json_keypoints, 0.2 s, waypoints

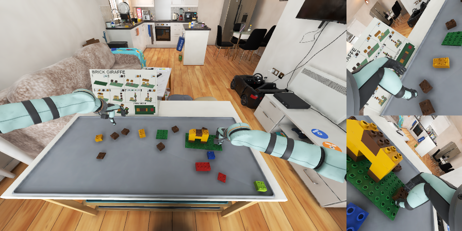R 551 -240 30, -1 1 -100, 100 -6 -1, 25, tips 12 22 104, 12 59 105, 3 60 104. L 621 283 124, 0 0 -100, -93 37 0, 55, tips 12 -5 104, 18 -73 106, 3 -74 105. Base. Head 0 31. Camera 185 1 553, 73 0 -68, 0 -100 0
{"right": {"points": [551.7, -240.9, 149.5, 528.6, -238.1, 29.7, 573.4, -241.0, 29.4], "thumb": [12.0, 22.0, 104.2], "index": [12.5, 59.4, 104.6], "middle": [3.0, 59.7, 104.4]}, "left": {"points": [620.8, 283.2, 243.7, 586.0, 296.8, 123.6, 656.2, 269.2, 123.8], "thumb": [12.4, -5.4, 104.3], "index": [17.6, -73.2, 105.5], "middle": [2.9, -73.5, 104.9]}, "base": [0.0, 0.0, 0.000], "head": [-0.002, 0.549]}

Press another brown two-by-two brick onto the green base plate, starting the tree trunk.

{"right": {"points": [552.4, -241.7, 144.0, 535.9, -239.2, 24.2, 565.9, -241.3, 23.8], "thumb": [14.2, 42.0, 98.2], "index": [15.8, 45.3, 101.6], "middle": [3.1, 53.7, 103.4]}, "left": {"points": [622.3, 282.5, 243.4, 587.3, 296.2, 123.3, 657.5, 268.7, 123.4], "thumb": [12.4, -5.5, 104.3], "index": [16.8, -73.4, 105.4], "middle": [2.9, -73.7, 104.9]}, "base": [0.0, 0.2, 0.000]}
